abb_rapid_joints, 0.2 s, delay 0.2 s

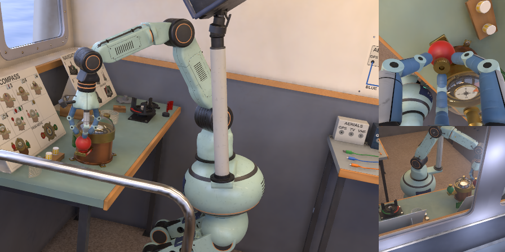R joints -43 17 88 -9 68 108, 371 330 141, -1 -2 -100, 46 -89 1, 35, tips 0 -26 147, 22 13 147, -22 13 147. Torso joints 151. Base. Camera -156 1720 705, 11 -94 -32, -98 -17 14
MoveAbsJ [-42.9,17.4,87.9,-8.8,67.6,108.4], vmax, fine, tool0;
g_MoveTo 35.2;
Set_thumb [0.0,-25.5,146.6];
Set_index [22.3,12.7,146.8];
Set_middle [-22.1,12.8,146.5];
Set_torso [151.5];
Set_base [0.0,0.0,0.0];

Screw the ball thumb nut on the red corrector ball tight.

MoveAbsJ [-43.0,17.1,88.4,-9.3,67.0,53.0], vmax, fine, tool0;
g_MoveTo 35.1;
Set_thumb [0.0,-25.0,146.6];
Set_index [22.1,12.7,146.9];
Set_middle [-22.2,12.9,146.5];
